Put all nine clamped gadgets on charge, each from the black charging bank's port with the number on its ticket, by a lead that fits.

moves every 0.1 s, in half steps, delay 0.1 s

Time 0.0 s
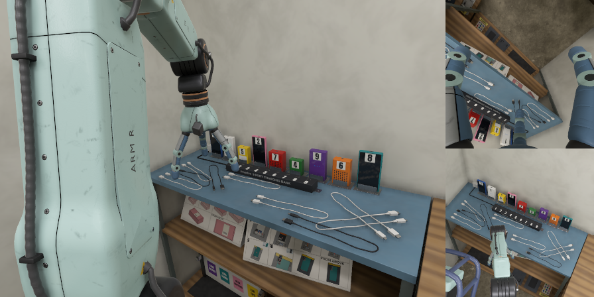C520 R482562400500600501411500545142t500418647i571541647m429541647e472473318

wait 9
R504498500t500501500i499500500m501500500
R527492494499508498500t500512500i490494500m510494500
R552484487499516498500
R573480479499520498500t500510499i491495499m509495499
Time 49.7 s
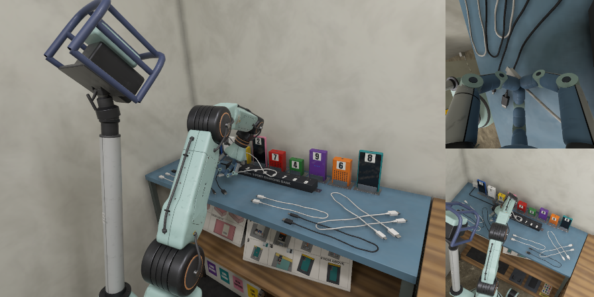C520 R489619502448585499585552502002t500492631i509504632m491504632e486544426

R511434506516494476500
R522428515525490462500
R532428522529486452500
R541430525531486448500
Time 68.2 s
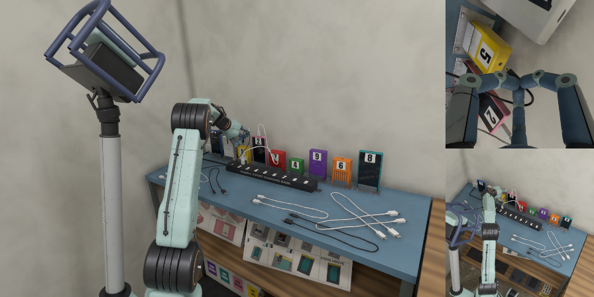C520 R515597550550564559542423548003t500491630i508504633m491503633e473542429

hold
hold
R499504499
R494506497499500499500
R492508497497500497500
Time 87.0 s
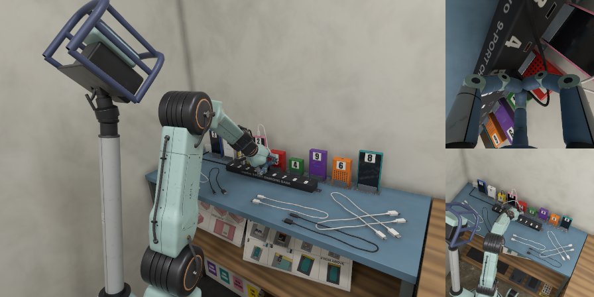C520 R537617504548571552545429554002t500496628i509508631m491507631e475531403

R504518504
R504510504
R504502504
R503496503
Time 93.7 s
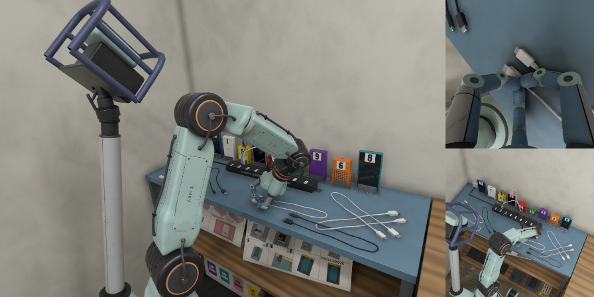C520 R519629455454583532569556453002t500493631i511503632m492504632e483532401

R499486501t500502499
R500478500
R500470500
R500466500
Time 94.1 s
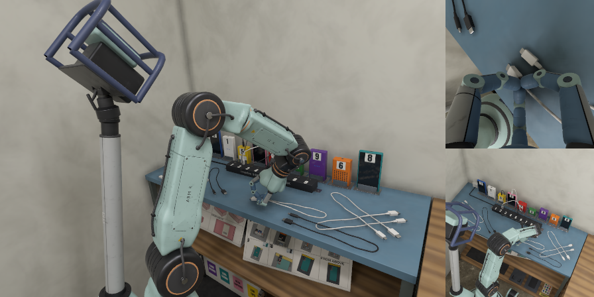C520 R519626455454583531568556453001t500493631i509504632m492504632e482531400

R500470500
R500482500
hold
hold
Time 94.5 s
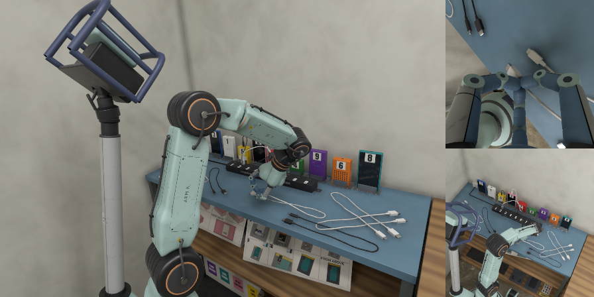C520 R519620455454583532569556453001t500493631i509504632m492504632e479530399

hold
R500476500502498493500
R499454504502492484500
R495446521500482472500
R492454541501470460500
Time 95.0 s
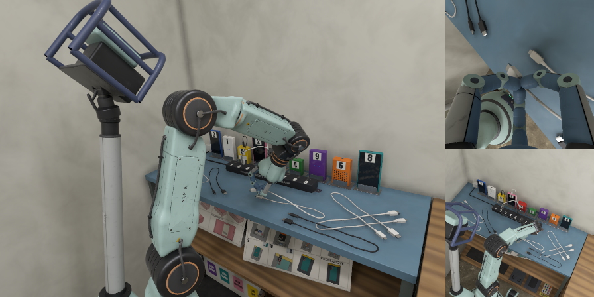C520 R519616456458585531573552456001t500493631i509504632m492504632e476529397

R491466556501462455500
R489476563499458453500
R489482566499458450500
R489484566502458451500
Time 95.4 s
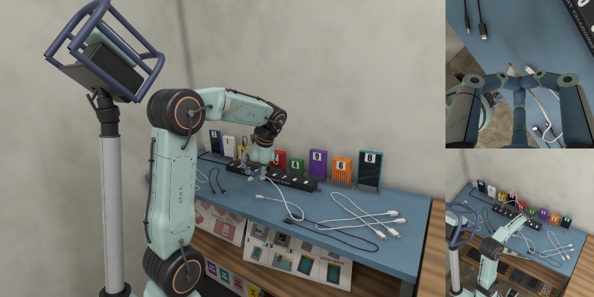C520 R518608466480595522594525478001t500493631i509505632m492504632e470527394

R489484566505456451500
R490488565507456449500
R492490564508458451500
R496492568508458451500
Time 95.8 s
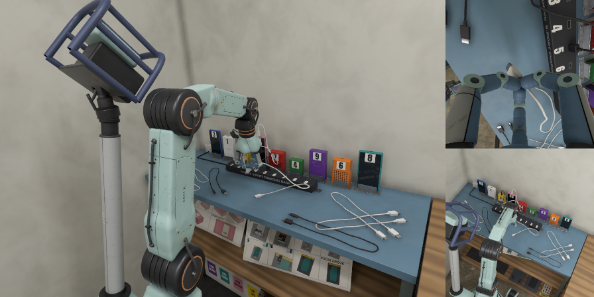C520 R517605480509597522599488510001t500493631i509505632m492504632e470527392

R504496571508458451500
R513504574506458452500
R521512568505462456500
R529520558503470463500
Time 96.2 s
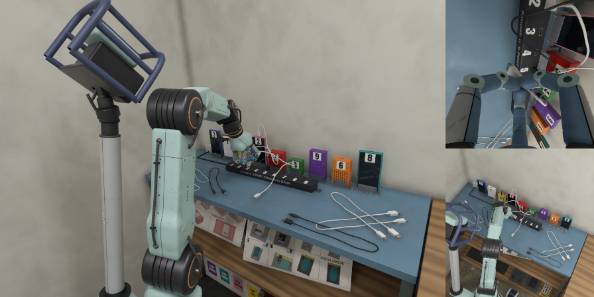C520 R519604498537586536577450540001t500493631i509505632m492504632e471528397

R533524549502476470500
R536524540500482477500
R535522533500488483500
R529518527499490487500
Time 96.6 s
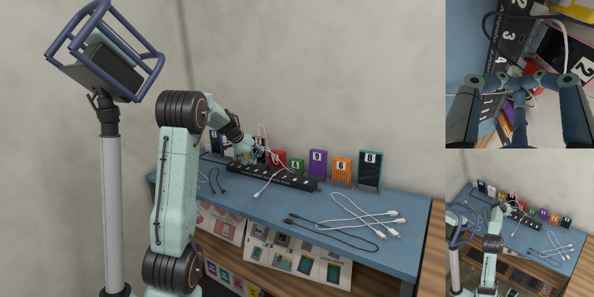C520 R526608509547577543558436551001t500493631i509505632m492504632e474531405

R515512516499494493500
hold
R501500499
hold
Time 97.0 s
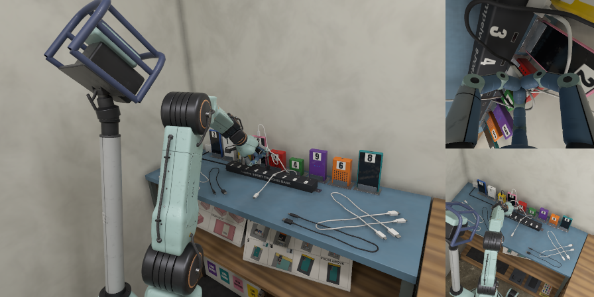C520 R528610512549575544553434554001t500493631i509505632m492504632e475532407

hold
hold
R497504500500500497500
R494508500
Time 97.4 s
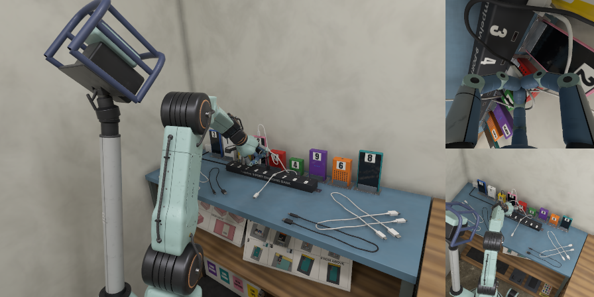C520 R528610512549575544552434553001t500493631i509505632m492504632e474532407

R493510498499500499500
R494508497
R500508500499500499500
R506506500
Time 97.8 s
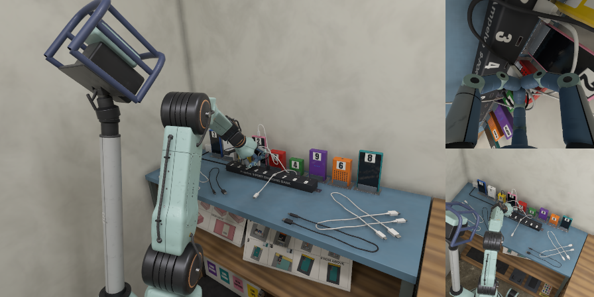C520 R527612511550575544552434554001t500493631i509505632m492504632e474532407

R508506500
R507504502
R504506501
R500508500
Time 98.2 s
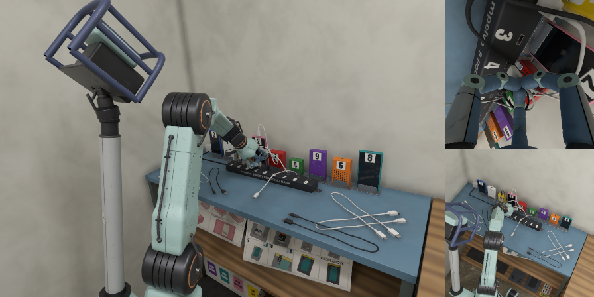C520 R529613512550575544552434554001t500494631i509505632m492504632e475532408

R497510500
R496512501
R499512501
hold
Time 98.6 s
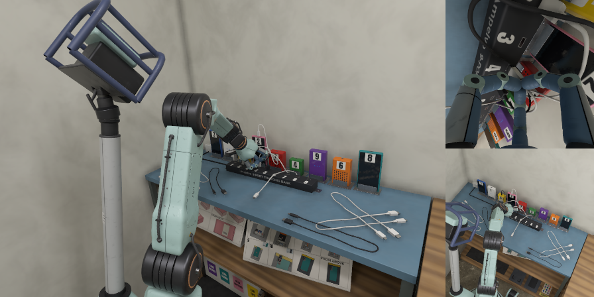C520 R528614512550574544551433554002t500494630i509506632m492505632e475532409

hold
R500512500t500503498i492495495m508495494
R500516500t500506496i488492491m513492490
R500520500t500507495i486491489m514491489
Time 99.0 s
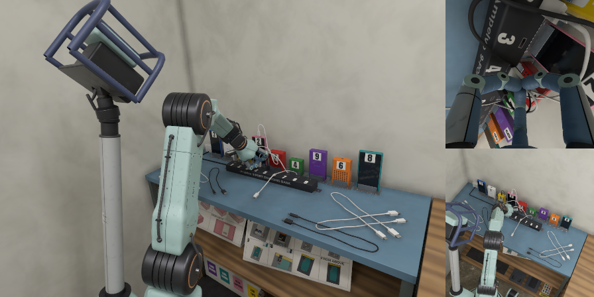C520 R529615512550574544551433554001t500495630i509506632m492506632e475532409

R500524500
R501526501
R501530501
R501532501
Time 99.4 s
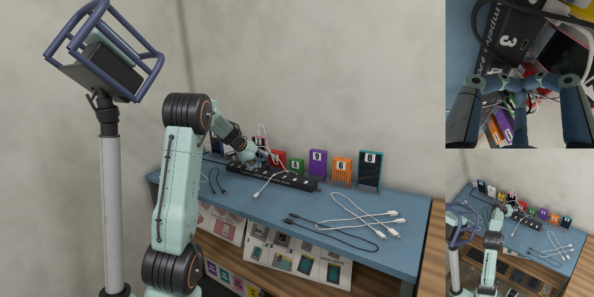C520 R528616512551574544551433554001t500496629i509507632m492506632e475533409

R501530501
hold
hold
R503520503
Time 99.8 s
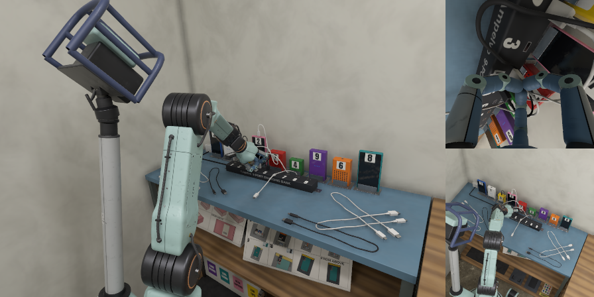C520 R528617511551574545551433553002t500496629i509508631m492507631e475533409

R501510504
R503502506
R503496503
R503496503
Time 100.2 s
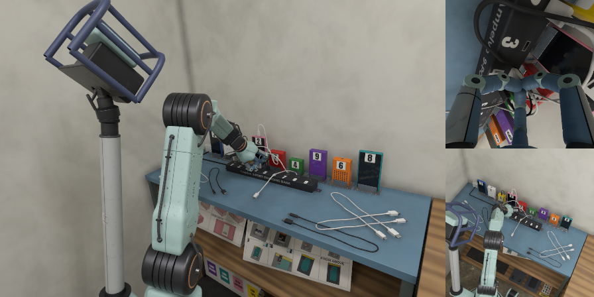C520 R528616512550575544552434554001t500495630i509506632m492505632e475533409

R501496501
hold
hold
hold
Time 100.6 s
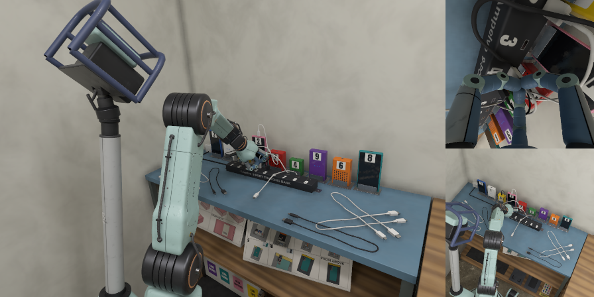C520 R529615512550575544552434554001t500494630i509504632m492504633e475532409

R497490500i488493489m513493489
R494482494t500501498i494497494m506497494
R483472483496498499500t500493501i502502499m498502499
R471468470486494497500t500491502i506504501m494504500
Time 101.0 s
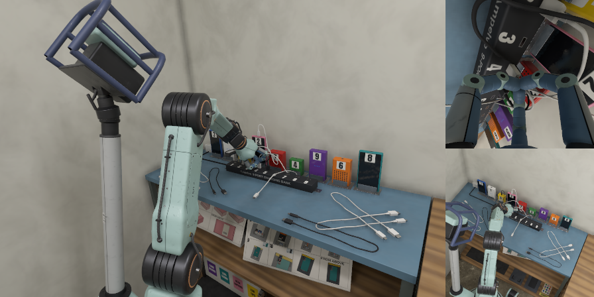C520 R527612510550575543551434555000t500492630i508504631m493504631e474531406

R458466457475490497500i506504502m494504502
R450466451465484495500
R439478457456480498500
R430490465449476502500
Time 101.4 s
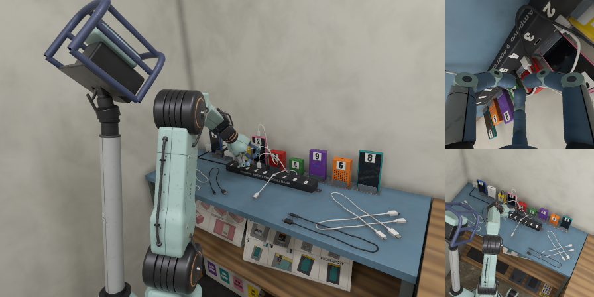C520 R518606501549581533543445571014t500485632i513507632m487507633e472529401

R430500479445472506500
R435508488446472510500
R438514493446472513500
R439514495447472515500
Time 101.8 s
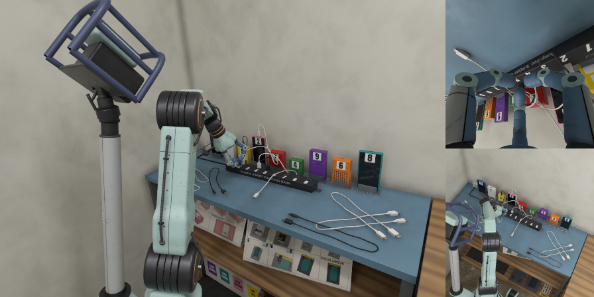C520 R502607496540592505526484595014t500485632i513508632m487508633e471532408

R438514493449470519500
R438514493450470523500
R441516493451472525500
R442518495453472523500
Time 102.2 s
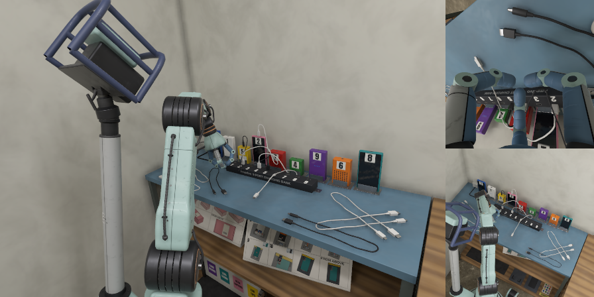C520 R488610494527594478504522597014t500485633i513508632m487508633e470538422

R442524495456474523500
R448528495460476525500
R456536495463480522500
R469536497469486516500
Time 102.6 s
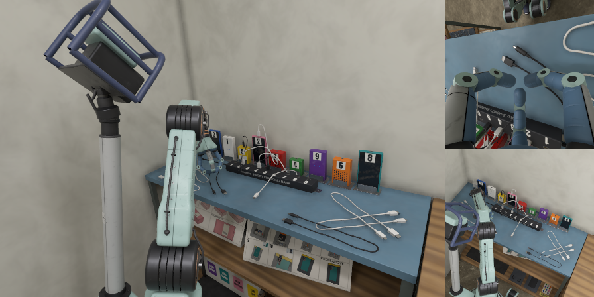C520 R477615492518587454480549585014t500485633i513508632m487508633e467546435

R484524498481492510500
R496508499
hold
hold
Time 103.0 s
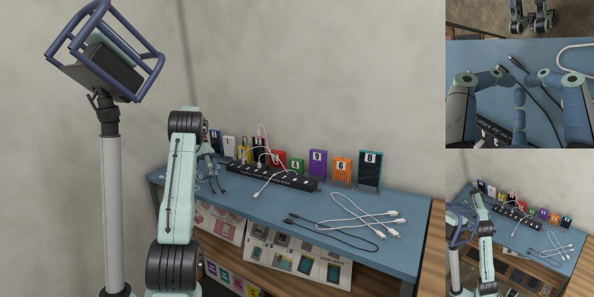C520 R474618491516584448475555580014t500485633i513508632m487508633e467549439

R503510494500502500500
R506520486
R509526478500502500500
R509530475500502500500
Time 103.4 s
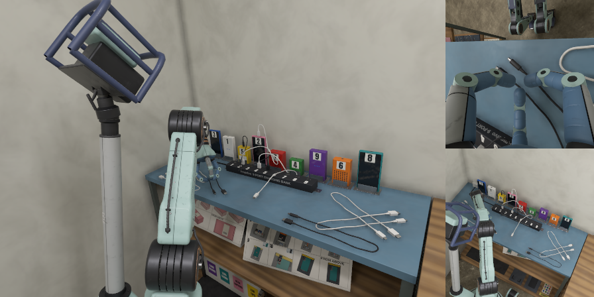C520 R475621489516584447476555580014t500485633i513508632m487508633e467549439

R507532476500502500500
R507530482500502500500
R506522489
R501516496
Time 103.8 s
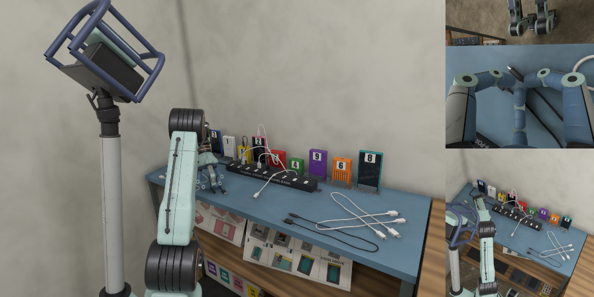C520 R477628485515583447477555580014t500485633i513508632m487508633e469547436

R499512499
R499512499
Rm500501500
hold
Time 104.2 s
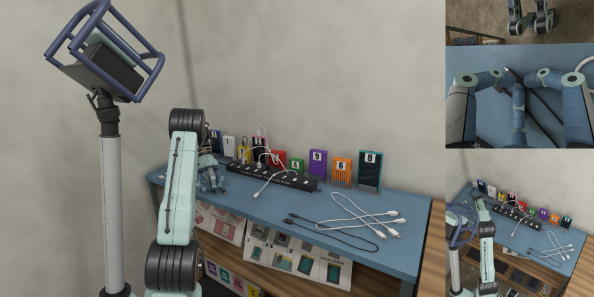C520 R477629485515584448477554581014t500485633i513507632m486506632e469547436

Rm500503501
hold
Rt500505500i496499501m504500501
R500508497
R500510497t500505500i496498500m505499500
Rt500499500i495498500m505499500
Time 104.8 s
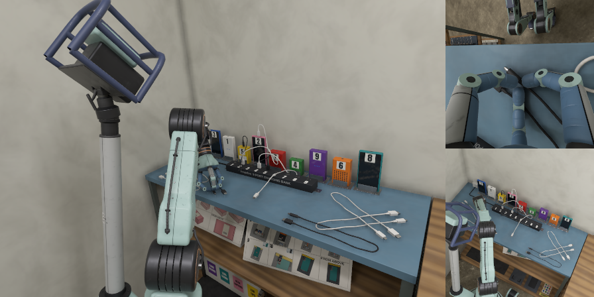C520 R477629485515584448477554581008t500489632i510505633m488505633e469547436

Rt500499500i495498500m505499500
Ri500501499m505499500
R500510497i501502499m505500500
Ri497500498m503501499
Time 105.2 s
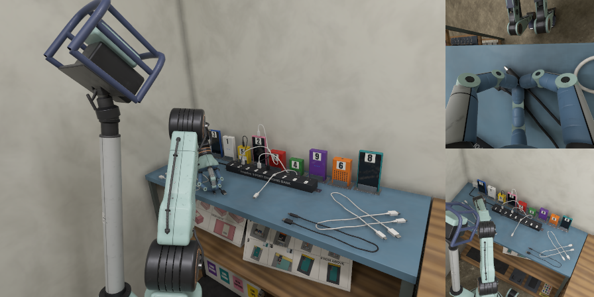C520 R477630485515584448477554581005t500488632i509504633m491502633e469547436

Rt500503499i493498497m505500497
Rm505500496
hold
hold
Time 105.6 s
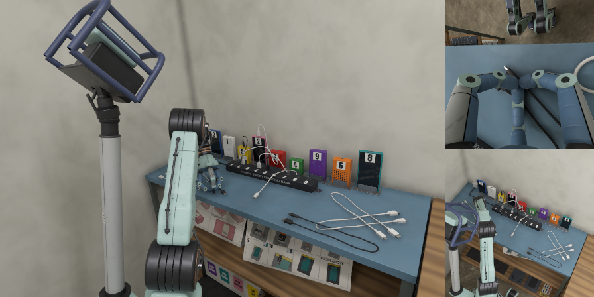C520 R477630485515584448477554581003t500489631i508503633m490502633e469547436

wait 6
R500508497
R500504497
R500498497
R500492497
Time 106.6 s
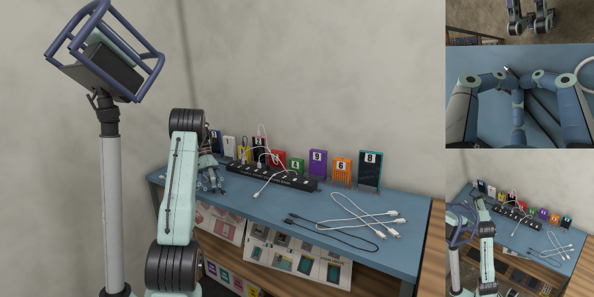C520 R477629485515584448477554581003t500490631i508504633m490502633e469547436

R500486497i494497496
R500478500
R500470500i495498497m506499497
R500468500m505500498
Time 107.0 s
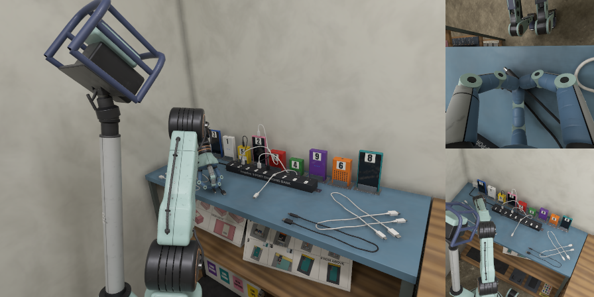C520 R477626484515584447477555581002t500491630i508503633m491503633e469546435

R500470500500502500500
R500482500
Ri495499497
hold
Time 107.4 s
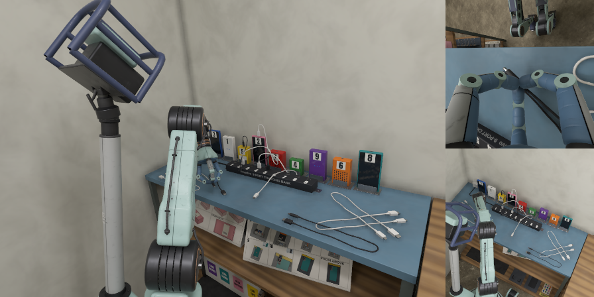C520 R477621484514584447478555581002t500491631i508503633m491503633e469545434

hold
R501476501506500500500
R504452501514502497500
R524440505527510493500
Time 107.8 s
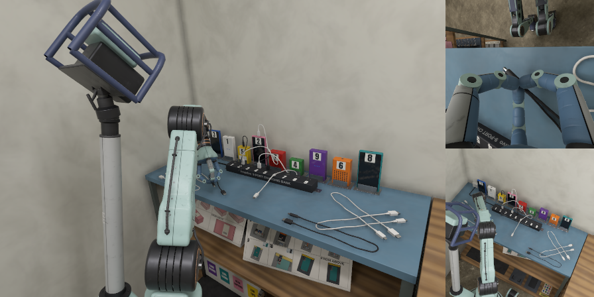C520 R477617484514585450478552582002t500491631i508503633m491503633e469543431

R548442512540518489500
R569450520550524485500
R579460521554530484500m505499497
R582464524554532484500i494498497m506499497
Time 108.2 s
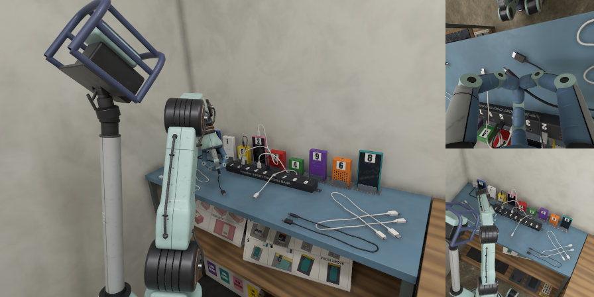C520 R486607487516594471492530595002t500491631i508503633m491503633e471536420

R582466524553532483500t500501500i494498496m506499496
R582468524554530484500
R583468525557530484500
R584468524557530484500
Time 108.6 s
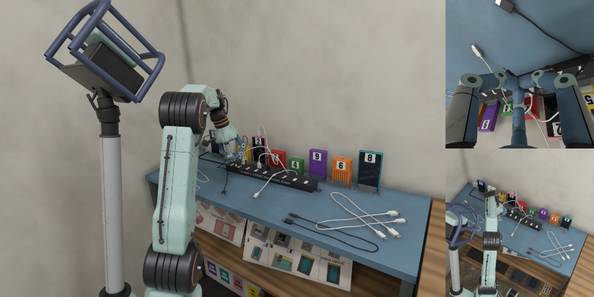C520 R504600493525597505516491598002t500491630i508503633m491503633e472531406

R587466527555530485500
R590468530555528488500i493498496
R591474534554526490500
R586484537547522491500
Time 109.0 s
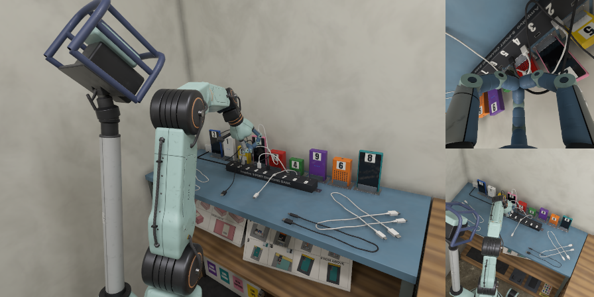C520 R526591501540583539535446577001t500491630i508503633m491503633e471528396

R576496541538516494500m507498496
R564508546533512496500
R554518548526508498500
R543524545518506499500
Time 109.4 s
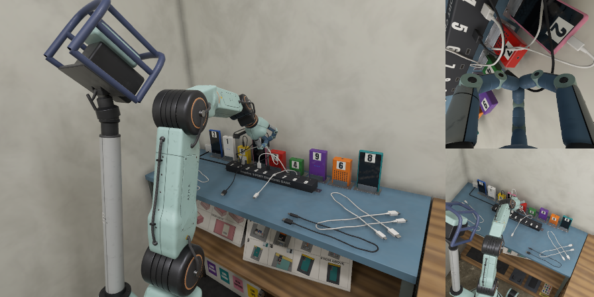C520 R540590509548570553540429557001t500491631i507503633m491503633e473529400

R537526542514504500500t500501500
R531524534511502500500
R525518529511502500500
R514510517
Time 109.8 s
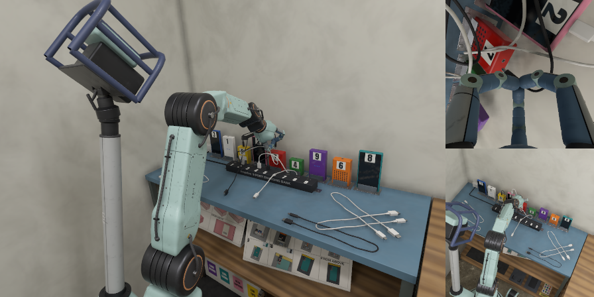C520 R548595518549564559542423548001t500491631i507503633m491503633e478533407

hold
Ri494498496m506499496
Rt500500501i495498497m505499497
hold
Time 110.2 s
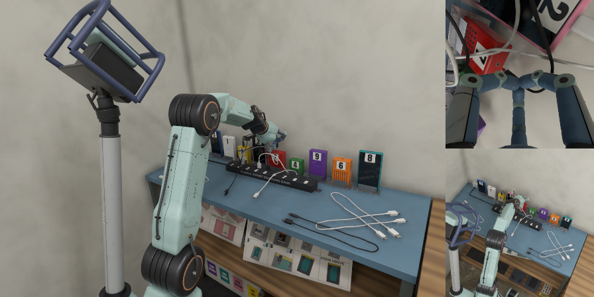C520 R550596520550562561543421545001t500491631i507503633m491503633e479534409

R497504497503500500500
R493506496507500502500
R492508494508500503500
R493508496508500503500
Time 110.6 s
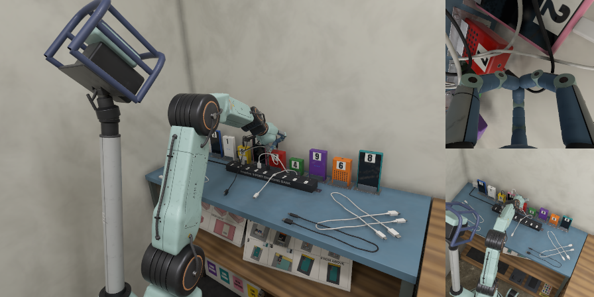C520 R549596520549560563543420542001t500491631i508503634m491503633e478533408

R500508497
R507506502t500501500i494498496m506499497
R508506503
R507506502
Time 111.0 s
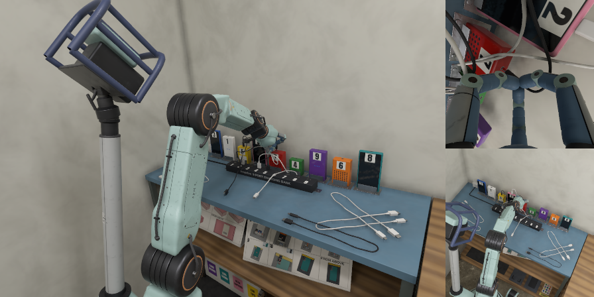C520 R550598520549559565544420540001t500491631i508503634m491503634e479533408

R503506500i493498496m506498496
R500506500
R499510501m507498496
R497512500t500501499i493497495
